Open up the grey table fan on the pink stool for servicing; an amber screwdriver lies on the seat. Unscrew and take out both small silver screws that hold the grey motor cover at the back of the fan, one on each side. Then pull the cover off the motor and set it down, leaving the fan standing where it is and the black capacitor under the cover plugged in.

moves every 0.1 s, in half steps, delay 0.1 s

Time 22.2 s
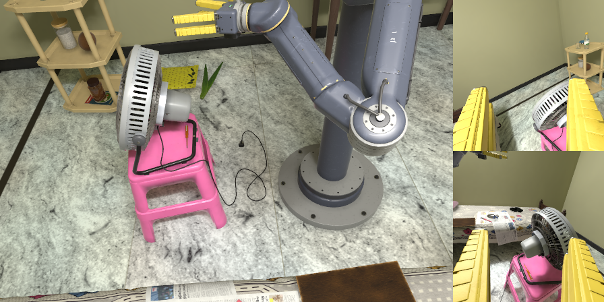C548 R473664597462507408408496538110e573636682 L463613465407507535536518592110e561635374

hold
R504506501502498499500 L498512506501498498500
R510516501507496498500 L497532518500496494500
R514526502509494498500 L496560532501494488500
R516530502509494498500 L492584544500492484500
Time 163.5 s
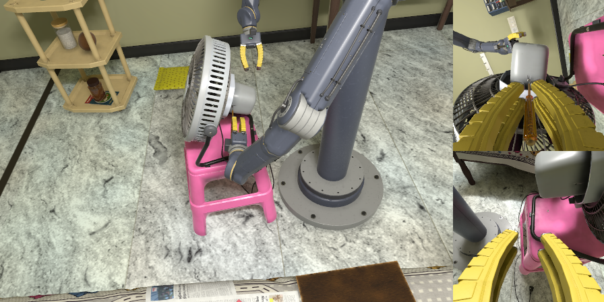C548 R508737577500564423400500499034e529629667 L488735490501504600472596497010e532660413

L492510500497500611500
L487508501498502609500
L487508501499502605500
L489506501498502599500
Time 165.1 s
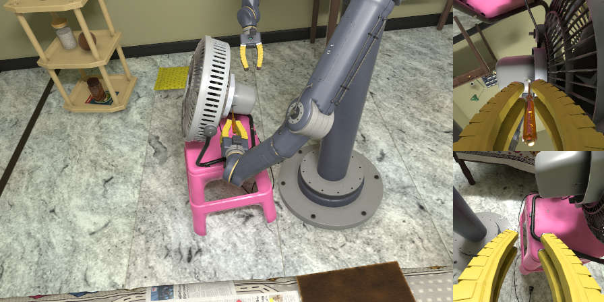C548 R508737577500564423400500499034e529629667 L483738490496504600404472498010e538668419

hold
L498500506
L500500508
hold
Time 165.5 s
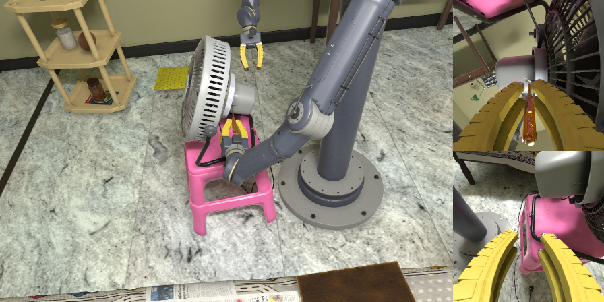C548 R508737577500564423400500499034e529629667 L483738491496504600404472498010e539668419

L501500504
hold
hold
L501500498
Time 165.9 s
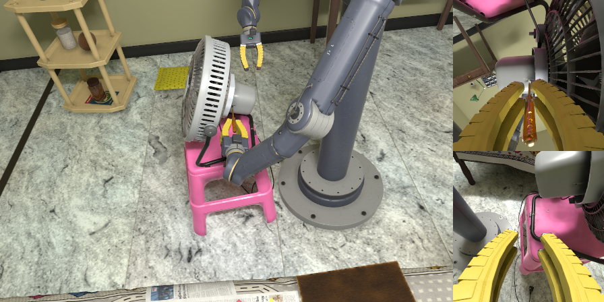C548 R508737577500564423400500499034e529629667 L483738491496504600404472498010e539668419

L500500492
L501500490
L500500492
L501500498
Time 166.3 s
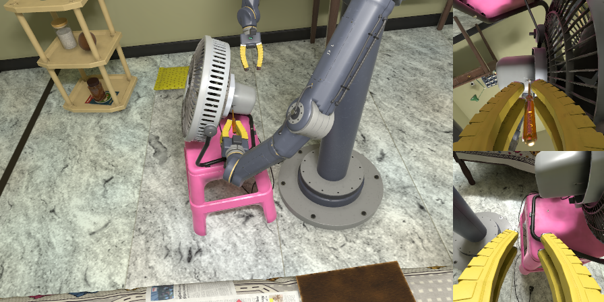C548 R508737577500564423400500499034e529629667 L484738490496504600404472498010e539668419

L499500502
hold
L499500504
hold
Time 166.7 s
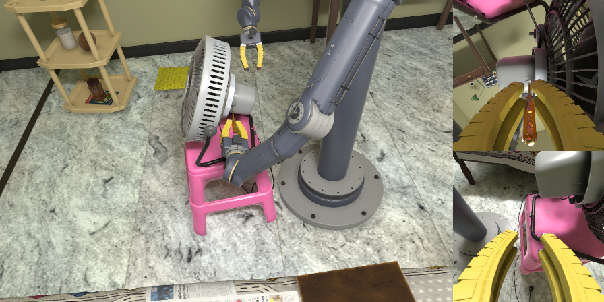C548 R508737577500564423400500499034e529629667 L483738490496504600404472498010e539668419

L501500504
L500500506
L500500508
L500500506
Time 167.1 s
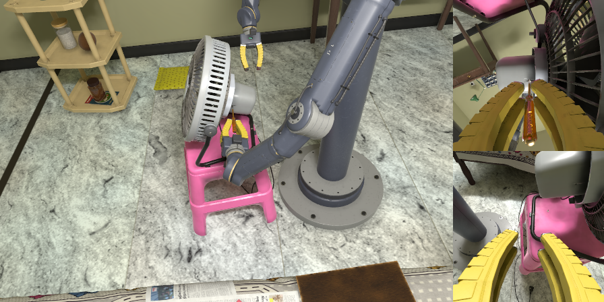C548 R508737577500564423400500499034e529629667 L484738491496504600404472498010e539668419

hold
hold
hold
L504500501501500467500
L508502500501498434500e489488489
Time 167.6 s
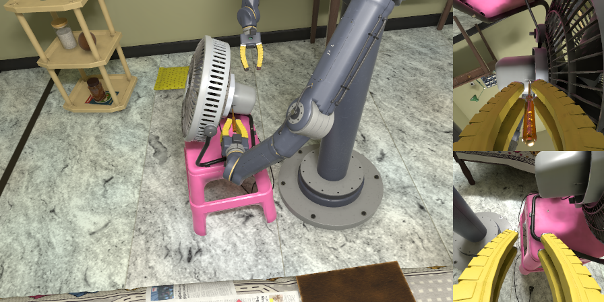C548 R508737577500564423400500499034e529629667 L484738492496504600404472498010e539669419

L512500501501498413500e487484486
L512498501501500405500
L512494501500500399500
L512492501501498395500
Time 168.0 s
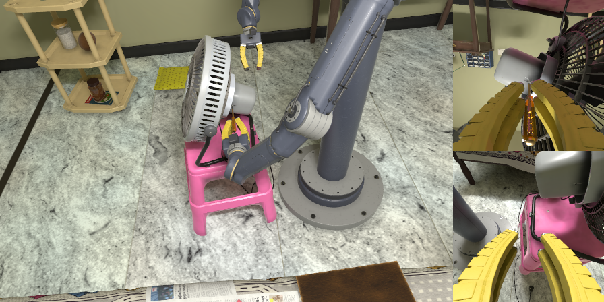C548 R508737577500564423400500499034e529629667 L486738492498505600404527496010e537666417

L512490501501498388500
L510488501502498385500
L506486500503500383500
L502486501503500381500
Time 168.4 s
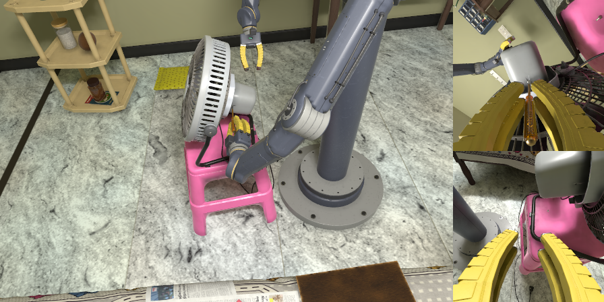C548 R508737577500564423400500499034e529629667 L488736492500505600451587496010e534662414

L500486500503498381500
L498486501502498383500
L496484501501498387500
L492486500501500388500e469478508
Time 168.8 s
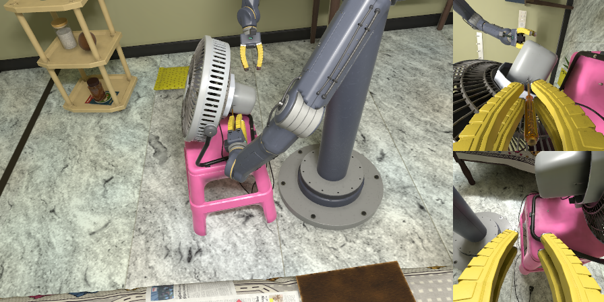C548 R508737577500564423400500499034e529629667 L488733492501502600532595497010e530659414

L490490499501500395500e470482513
L489492501502498401500e473488516
L489496501502498409500
L492496500500498421500
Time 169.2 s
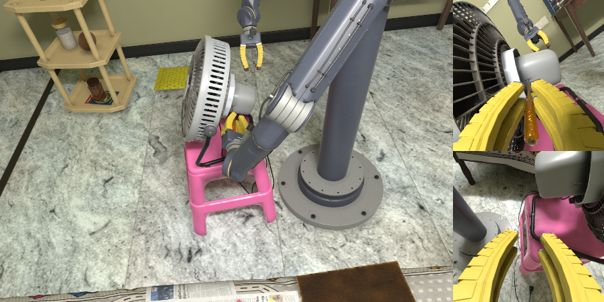C548 R508737577500564423400500499034e529629667 L486730491501500600588547499010e524655416

L493498496500500454500
L498500491501500488500
L503502488502500517500
L506502491499500535500
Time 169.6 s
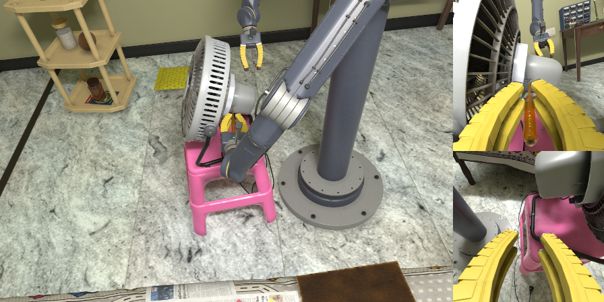C548 R508737577500564423400500499034e529629667 L485730491501499600599513499010e522654417

L508500494498500555500
L509502498498502570500
L510506501499502581500
L508508500499502589500
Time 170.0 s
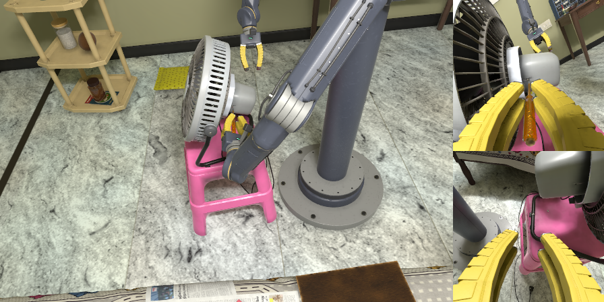C548 R508737577500564423400500499034e529629667 L487730489501500600588547499010e524655415

L508510500499502595500
L506510500498502601500
L504512501499502605500
L502514499500502610500
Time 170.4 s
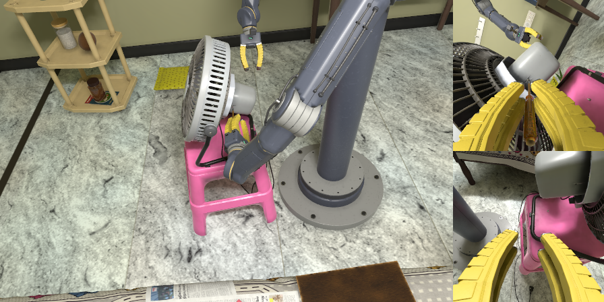C548 R508737577500564423400500499034e529629667 L488732490502502600540592497010e529658413

L500514500499502612500
L498514499499500612500
L494512500497500611500e515514504
L492512500497500611500
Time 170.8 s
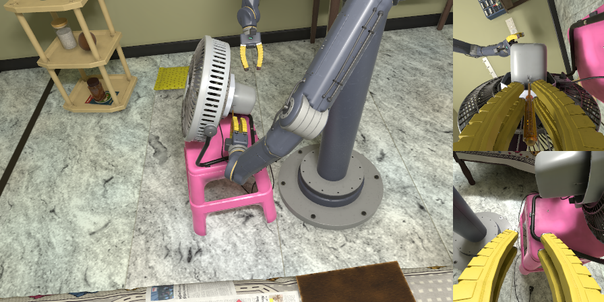C548 R508737577500564423400500499034e529629667 L488735490501504600463593497010e534662414

L489508501498502607500
L489506501499502605500
L487504501498502599500
L490502499498500593500
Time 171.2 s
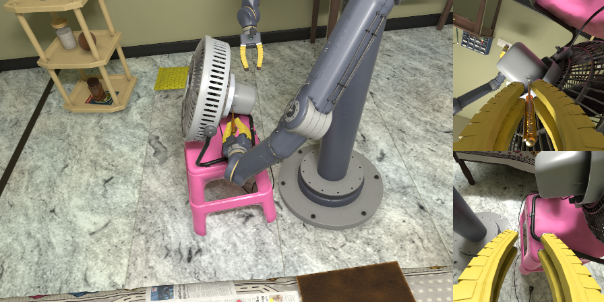C548 R508737577500564423400500499034e529629667 L486737490499505600409541497010e536665416

L490500499499500587500
L492500500498500576500
L494500500500500548500
L498498499499500518500
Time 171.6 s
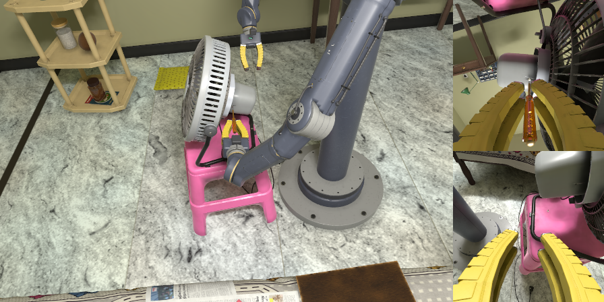C548 R508737577500564423400500499034e529629667 L484737489496504600402480497010e539667417

hold
hold
L499502502
hold
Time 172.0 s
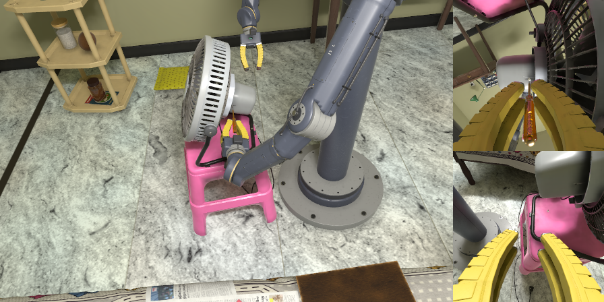C548 R508737577500564423400500499034e529629667 L484737489496504600404472497010e539667417

L499502504
hold
L499500504
L499500504
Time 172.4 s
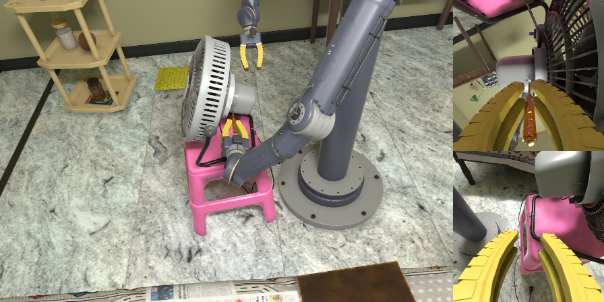C548 R508737577500564423400500499034e529629667 L484737490496504600404472497010e539668418

L500500506
L500500508
L500500506
hold
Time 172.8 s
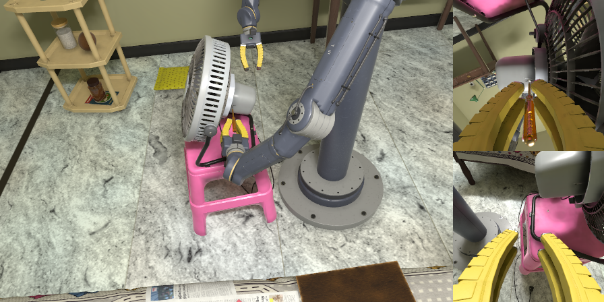C548 R508737577500564423400500499034e529629667 L484737491496504600404472497010e539668418

hold
L504502501503500468500
L508502502503500435500
L512502501502498414500
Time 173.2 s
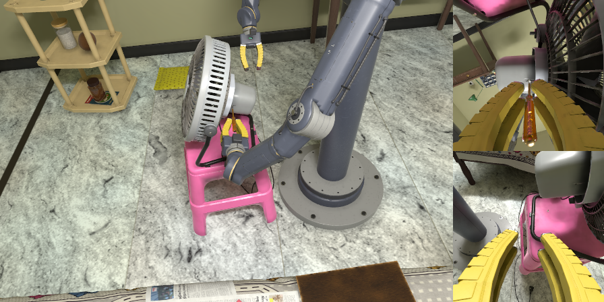C548 R508737577500564423400500499034e529629667 L484737491496504600402480497010e539668418

L512498501500498407500
L512494501500498399500e485480486
L510492501502500393500e479478486
L510492501503498389500e480480489
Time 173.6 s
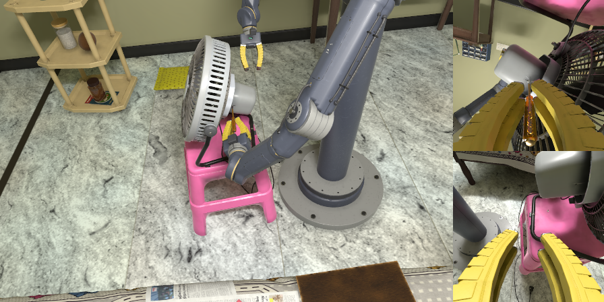C548 R508737577500564423400500499034e529629667 L486737491498505600410544496010e537665416

L510488501502498385500
L506486500502500383500
L504484501503500381500
L500484500501500380500
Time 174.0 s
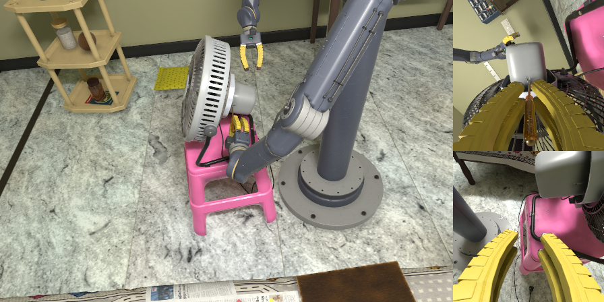C548 R508737577500564423400500499034e529629667 L488735491500504600470595496010e533661414

L498484501500498384500
L496486501501498387500
L494488500503498389500
L490492499503500395500
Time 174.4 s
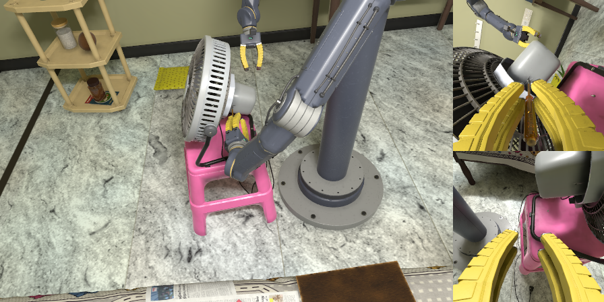C548 R508737577500564423400500499034e529629667 L488732491501503600550586497010e528657413

L487492501502500401500
L489494501502498407500
L490496499500498421500
L495498497500500454500
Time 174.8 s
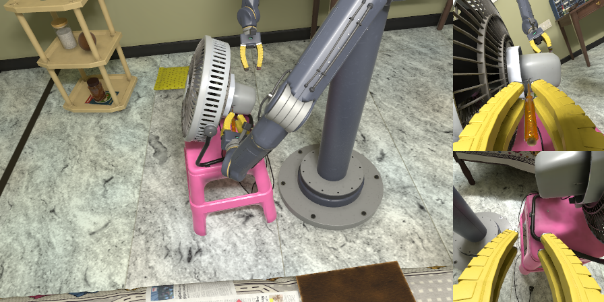C548 R508737577500564423400500499034e529629667 L486730491501500600595532499010e523654416

L498500491499500489500
L503502488500500516500
L506502491501500535500e505500495
L505502495500502554500
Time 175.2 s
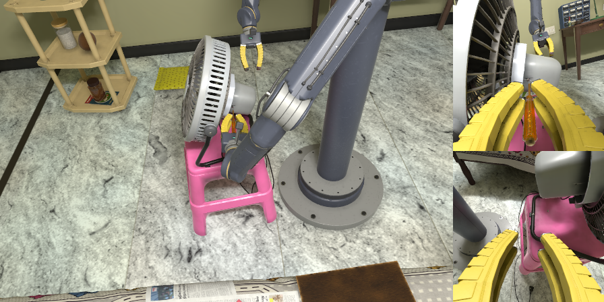C548 R508737577500564423400500499034e529629667 L485730490501500600598517499010e523654416

L507502498500502570500
L509504498499502582500
L512508501499500589500
L510510501499500595500
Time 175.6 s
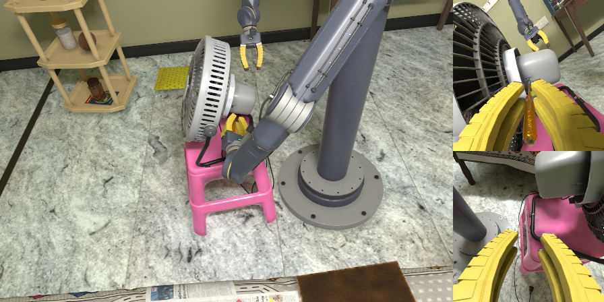C548 R508737577500564423400500499034e529629667 L487731489502501600580560498010e525655414

L508510500498502601500
L504510499497502605500
L502514501498502609500
L500514500499502612500
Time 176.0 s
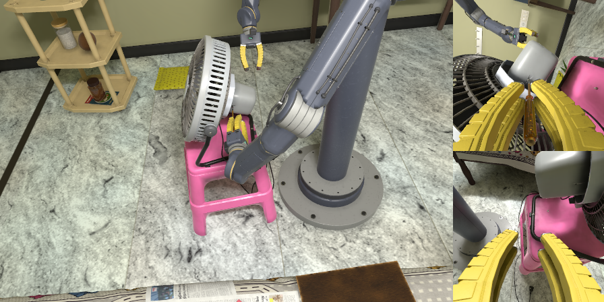C548 R508737577500564423400500499034e529629667 L488733489501503600522598497010e530658412

L496514499499502613500
L494514498499500613500
L491512502500500610500
L489508501499502605500
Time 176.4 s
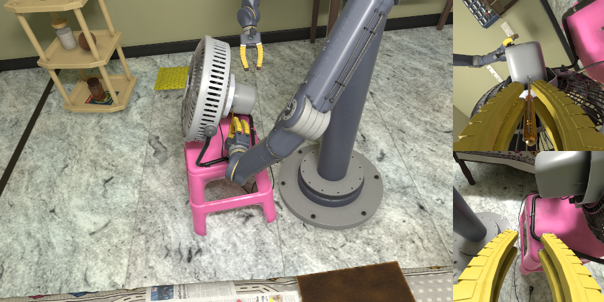C548 R508737577500564423400500499034e529629667 L488736489500504600445583496010e535663414

L487504501497502603500
L490504499498500601500
L490504499499500595500e506510510
L487502501499502587500
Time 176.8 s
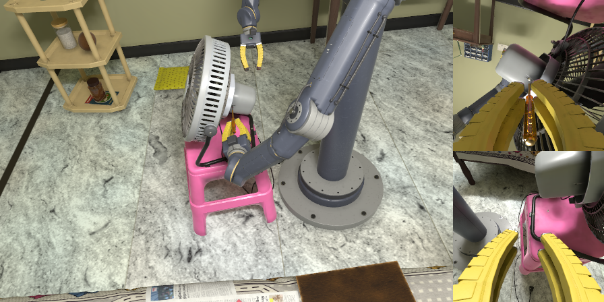C548 R508737577500564423400500499034e529629667 L486737489498504600403524497010e538666416

L487498501498502576500
L496498501500500548500
hold
L498500499499500502500
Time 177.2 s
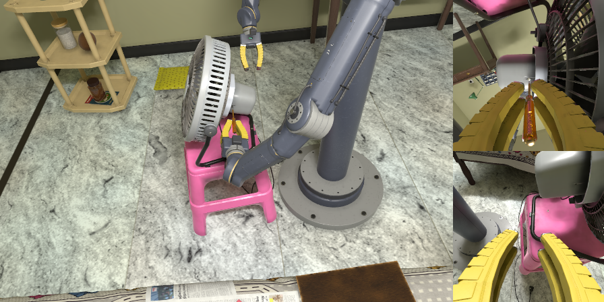C548 R508737577500564423400500499034e529629667 L484737489497503600404473498010e538668418

hold
hold
L499502502
L499506502
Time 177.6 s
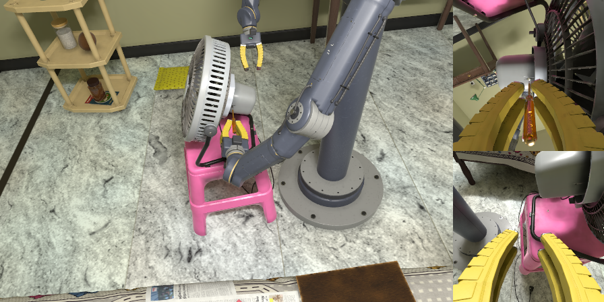C548 R508737577500564423400500499034e529629667 L484737489497504600404472498010e538667418

hold
L499502502
L499500504
hold
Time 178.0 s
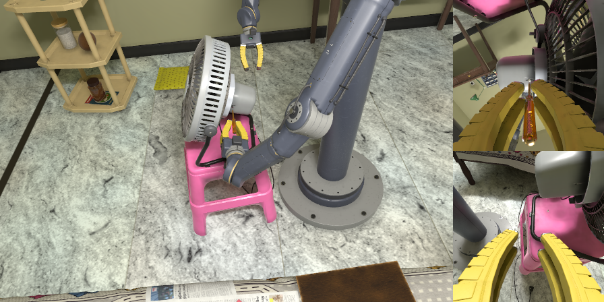C548 R508737577500564423400500499034e529629667 L484738490497503600404472498010e538668419

L500500506
L500500508
L500500508
hold
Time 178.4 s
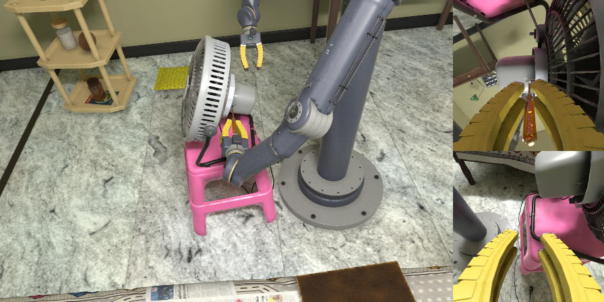C548 R508737577500564423400500499034e529629667 L483738491497504600404472498010e538668420

hold
L506500502501498467500
L510500501499498434500
L512500501501498413500
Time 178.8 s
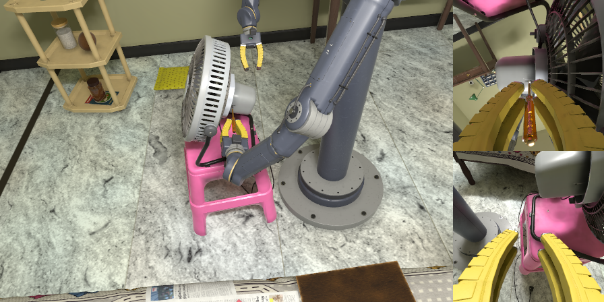C548 R508737577500564423400500499034e529629667 L484738491496504600402480497010e538668419

L510496501500500407500
L512496501502500399500
L515492500502498393500
L512490501501498388500
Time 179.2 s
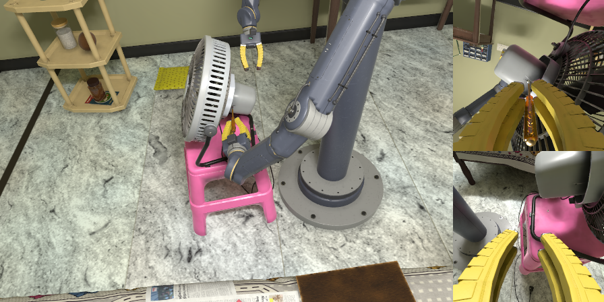C548 R508737577500564423400500499034e529629667 L486737491498505600410544496010e537665416

L508488500502500385500
L506488502503500383500e472476497
L504486501503498383500
L502484501501498380500
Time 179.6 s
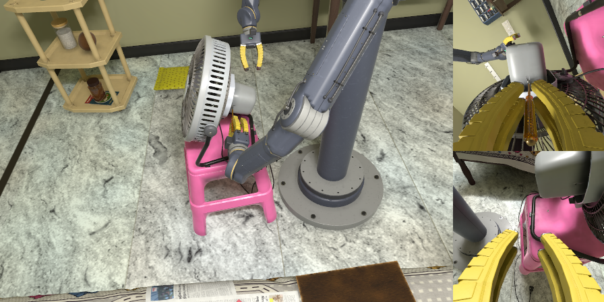C548 R508737577500564423400500499034e529629667 L488735491501504600470595496010e533661414

L498486499503500383500
L494486500502500385500
L492488500502498391500
L491488502501498397500
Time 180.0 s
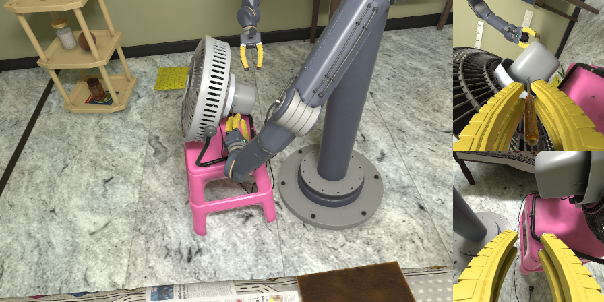C548 R508737577500564423400500499034e529629667 L488732491502502600551586498010e528657414

L489492501502498401500
L489494501502500409500
L490496499500500421500
L495498497500500454500
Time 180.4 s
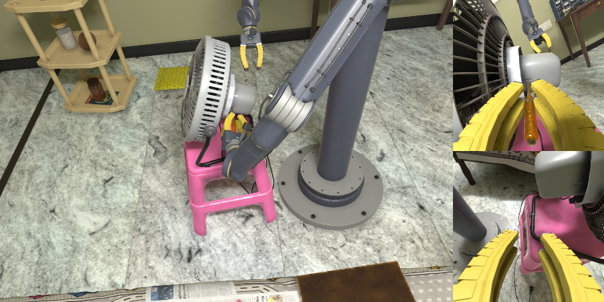C548 R508737577500564423400500499034e529629667 L486730491501500600595533499010e524655416

L498502491501500488500
L503502488500500516500
L505500491499500535500
L508502494500500556500
